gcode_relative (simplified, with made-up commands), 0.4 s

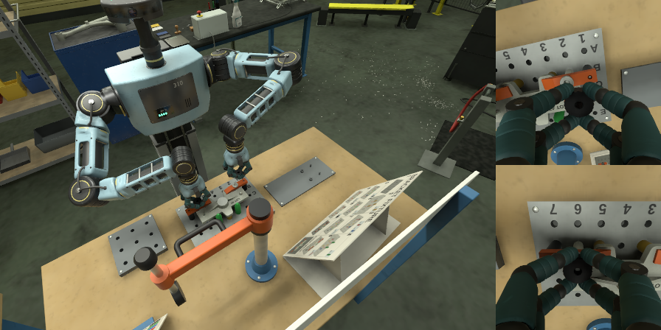R 389 -79 104, 0 0 -100, -1 100 0, 1, tips 21 -7 127, 19 10 129, -19 7 128, -19 -9 128. L 394 98 147, 0 0 -100, 21 98 0, 8, tips 20 12 129, 19 -13 129, -19 -3 126, -19 4 127. Base. Camera 939 -170 862, -58 33 -74, 54 84 -5

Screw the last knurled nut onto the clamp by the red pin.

T1 G91 G1 X0.0 Y0.0 Z0.0 A0.0 B0.0 C0.0 S0.0
T2 G91 G1 X-5.2 Y-13.5 Z-20.3 A-0.1 B0.1 C2.4 S0.0
T2 M100 (thumb) -0.6 -0.8 -0.9
T2 M100 (index) 0.0 1.6 -1.9
T2 M100 (middle) 0.0 1.0 0.0
T2 M100 (ring) 0.0 -0.9 -0.9
